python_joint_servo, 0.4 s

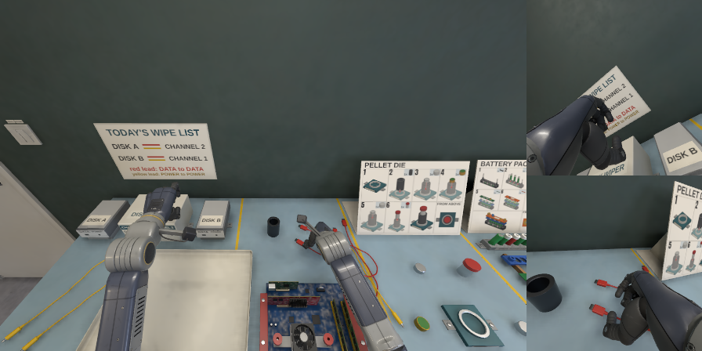R joints 39 18 -55 95 -4 -65 65, 557 -167 52, 25 34 -91, 80 -60 0, 16, tips 17 25 107, 17 69 107, 6 44 74, -10 40 66, -22 39 59. L joints 48 11 -39 116 8 -46 1, 560 268 240, 67 6 -74, -74 -6 -67, 15, tips 17 -25 106, 17 -68 107, 6 -43 75, -10 -40 66, -21 -39 60. Torso joints 657. Base. Head 0 37. Camera 120 0 682, 79 0 -61, 0 -100 0
right.servo_j([0.680, 0.317, -0.958, 1.651, -0.074, -1.139, 1.141])
right.gripper.move(0.016)
right.move_thumb(0.017, 0.025, 0.107)
right.move_index(0.017, 0.069, 0.107)
right.move_middle(0.006, 0.044, 0.074)
right.move_ring(-0.010, 0.040, 0.066)
right.move_little(-0.022, 0.039, 0.059)
left.servo_j([0.836, 0.198, -0.688, 2.033, 0.132, -0.801, 0.019])
left.gripper.move(0.015)
left.move_thumb(0.017, -0.025, 0.106)
left.move_index(0.017, -0.068, 0.107)
left.move_middle(0.006, -0.043, 0.075)
left.move_ring(-0.010, -0.040, 0.066)
left.move_little(-0.021, -0.039, 0.060)
torso.move(0.657)
base.move(0.000, 0.000, 0.000)
head.move(0.002, 0.651)

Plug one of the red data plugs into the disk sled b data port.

right.servo_j([0.624, 0.313, -0.954, 1.529, -0.119, -1.036, 1.220])
right.gripper.move(0.015)
right.move_index(0.017, 0.069, 0.108)
right.move_middle(0.006, 0.044, 0.075)
right.move_little(-0.021, 0.039, 0.059)
left.gripper.move(0.016)
left.move_index(0.017, -0.069, 0.107)
left.move_ring(-0.010, -0.040, 0.067)
